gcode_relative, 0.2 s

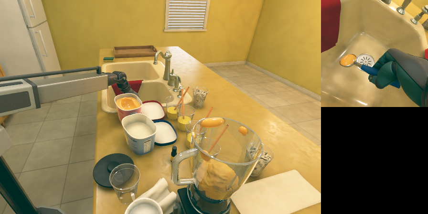R 171 842 860, -30 -5 -95, 71 66 -25, 14, tips 14 31 122, 16 63 122, 4 59 123, -11 53 118, -27 56 107. Camera 818 62 1480, -40 74 -54, 87 49 3

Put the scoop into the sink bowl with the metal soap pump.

G91 G1 X0.0 Y-0.5 Z-42.9 A0.0 B0.0 C0.0 S0.4
